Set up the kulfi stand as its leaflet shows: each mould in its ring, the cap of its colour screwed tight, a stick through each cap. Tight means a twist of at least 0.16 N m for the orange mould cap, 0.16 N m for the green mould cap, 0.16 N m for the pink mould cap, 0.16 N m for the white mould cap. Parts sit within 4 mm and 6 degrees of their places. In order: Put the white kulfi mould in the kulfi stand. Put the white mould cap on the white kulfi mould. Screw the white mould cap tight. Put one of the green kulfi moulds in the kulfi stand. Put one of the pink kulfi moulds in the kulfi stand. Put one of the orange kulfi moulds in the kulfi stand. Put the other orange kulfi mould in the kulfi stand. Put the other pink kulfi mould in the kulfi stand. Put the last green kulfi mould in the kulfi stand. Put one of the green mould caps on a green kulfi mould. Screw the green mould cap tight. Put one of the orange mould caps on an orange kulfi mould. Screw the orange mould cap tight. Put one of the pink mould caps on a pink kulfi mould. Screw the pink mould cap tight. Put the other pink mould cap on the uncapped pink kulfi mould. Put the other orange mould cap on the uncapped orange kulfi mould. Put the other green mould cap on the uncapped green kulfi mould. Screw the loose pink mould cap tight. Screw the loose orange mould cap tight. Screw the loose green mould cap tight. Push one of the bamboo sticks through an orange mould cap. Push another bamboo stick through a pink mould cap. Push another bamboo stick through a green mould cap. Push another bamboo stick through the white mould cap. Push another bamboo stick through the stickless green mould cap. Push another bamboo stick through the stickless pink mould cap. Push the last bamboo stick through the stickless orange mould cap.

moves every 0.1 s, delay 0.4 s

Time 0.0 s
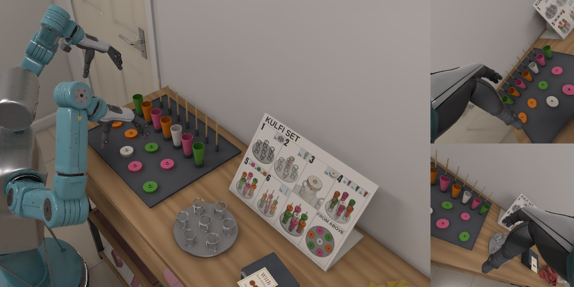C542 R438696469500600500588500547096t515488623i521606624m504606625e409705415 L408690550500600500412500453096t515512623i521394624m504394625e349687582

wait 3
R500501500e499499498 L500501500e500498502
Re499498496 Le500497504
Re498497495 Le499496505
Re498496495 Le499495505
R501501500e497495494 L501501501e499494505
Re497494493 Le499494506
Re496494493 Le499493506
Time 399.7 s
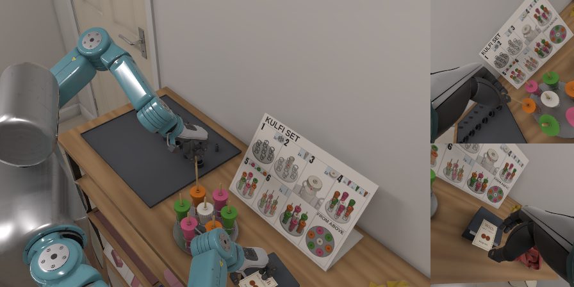C542 R524736385500600500595500531055t515512624i521582625m504582626e487678306 L488710464500600500418500442000t515462625i516444625m506456571e422646505

L501533501
L500533501
L500532500
L500528500
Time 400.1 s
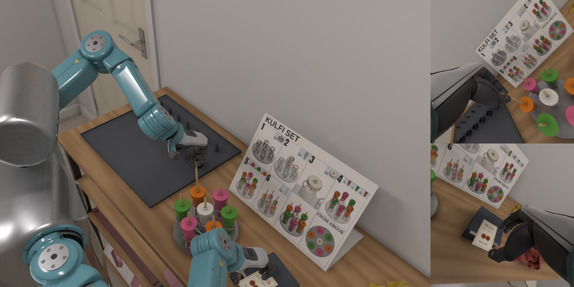C542 R523736385500600500595500531055t515512624i521582625m504582626e487679306 L488717464500600500418500442000t515462625i516444625m506456571e424648505

L501520500
L500512500e503504498
L500505500
L500501500
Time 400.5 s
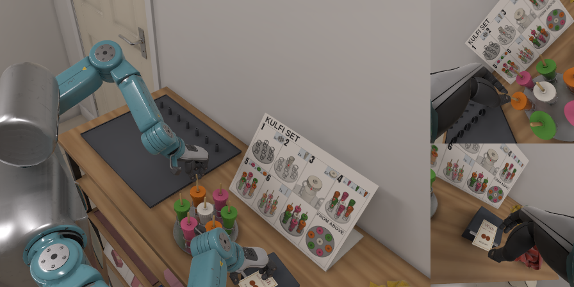C542 R523736386500600500595500531055t515512624i521582625m504582626e487679306 L489731464500600500418500442000t515462625i516444625m506456571e427655505

hold
hold
Lt500499500i500501500
Lt500501500i500501500
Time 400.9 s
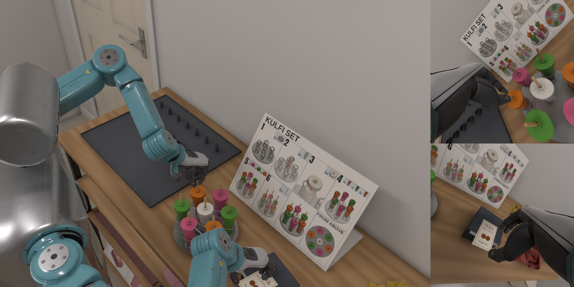C542 R524736385500600500595500531055t515512624i521582625m504582626e487679306 L489735464500600500418500442000t515462625i516444625m506456571e429658505

Li500499500
Lt500502500i500498500
Lt500502500i500497500
Lt500503500i499497500
Lt500504500i499497500m500500501
Lm500500502
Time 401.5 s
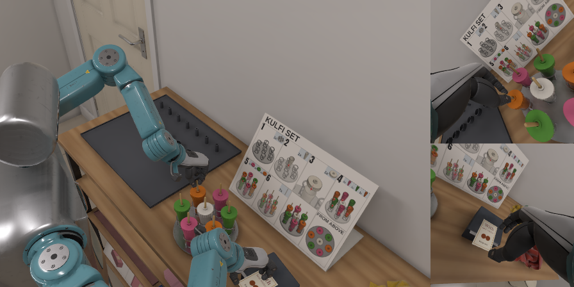C542 R524736385500600500595500531055t515512624i521582625m504582626e487679306 L489735464500600500418500442000t515463625i516444626m506456571e429658505

Lt501501500
Li500499500m500500502
L500498500
L500494500
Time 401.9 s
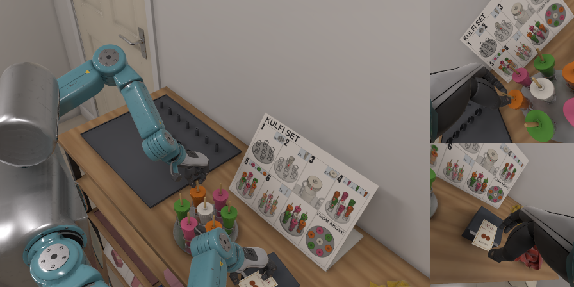C542 R524736385500600500595500531055t515512624i521582625m504582626e487679306 L489735464500600500418500442002t514466625i516441626m506456571e429658505

L500488500
L500481500
L497475500
L493472500
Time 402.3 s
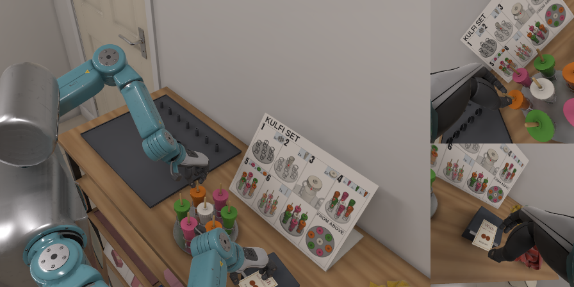C542 R524736385500600500595500531055t515512624i521582625m504582626e487679306 L489735464500600500418500442004t515467625i516439626m507456574e429658505

L487471499t500505500i500496500e488481503
L480472498t500510500i500490500e486480503
L475473497t500515500i500485500e484480504
L471475497t500515500i500485500
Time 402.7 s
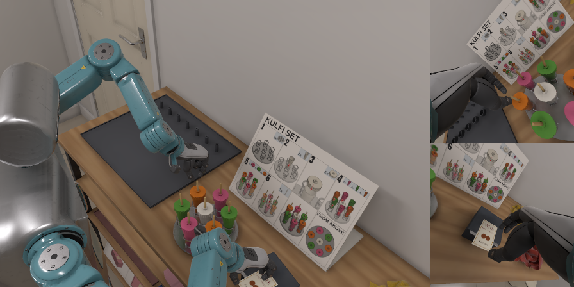C542 R524736385500600500595500531055t515512624i521582625m504582626e487679306 L488726464500600500418500442004t515467625i516439626m507456574e427654506

L471477497
L473480498
L479485498
L486490499
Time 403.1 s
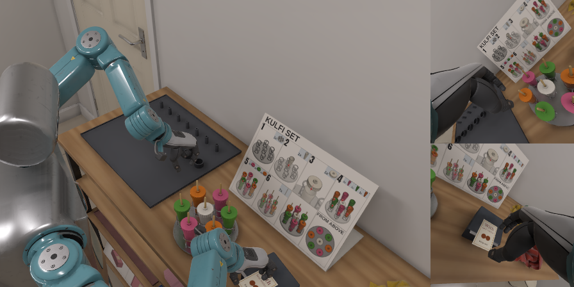C542 R524736385500600500595500531055t515512624i521582625m504582626e487678306 L479714463501600500418500442021t515478625i516428626m507456574e421646508

L492494499
hold
hold
hold
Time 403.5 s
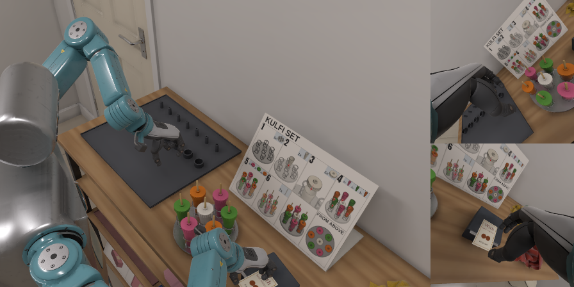C542 R523736385500600500595500531055t515512624i521582625m504582626e487678306 L469706462501600500418500443032t515485625i516421626m507456574e414641510

hold
hold
hold
hold
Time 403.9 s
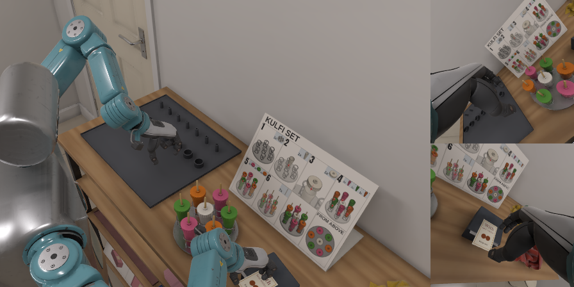C542 R524736385500600500595500531055t515512624i521582625m504582626e487678306 L467705462500600500418500442032t515486625i516421626m507456574e413640510

hold
hold
hold
hold
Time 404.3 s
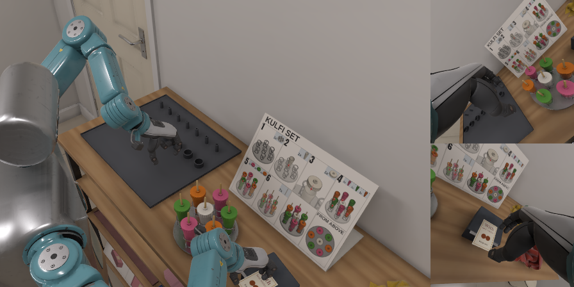C542 R524736385500600500595500531055t515512624i521582625m504582626e487678306 L467705462500600500418500442032t515486625i516421626m507456574e413640510

hold
hold
hold
hold
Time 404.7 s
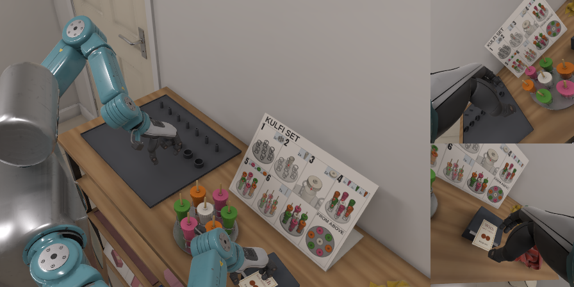C542 R524736385500600500595500531055t515512624i521582625m504582626e487678306 L467705462500600500418500442032t515486625i516421626m507456574e413640510

done
